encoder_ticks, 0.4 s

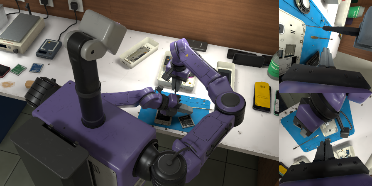R joints 94 14 83 78 64 102 -157, 536 -6 102, 0 0 -100, -13 99 0, 7. L joints 27 21 124 106 8 49 87, 512 -94 33, 57 -67 -47, 23 -42 88, 0. Torso joints 614. Base. Camera -346 -445 1165, 54 39 -75, 58 -81 0
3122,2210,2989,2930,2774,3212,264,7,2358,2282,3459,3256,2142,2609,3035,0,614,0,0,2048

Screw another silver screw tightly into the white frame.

3122,2209,2979,2929,2782,3200,192,0,2358,2282,3459,3256,2142,2609,3035,0,614,0,0,2048
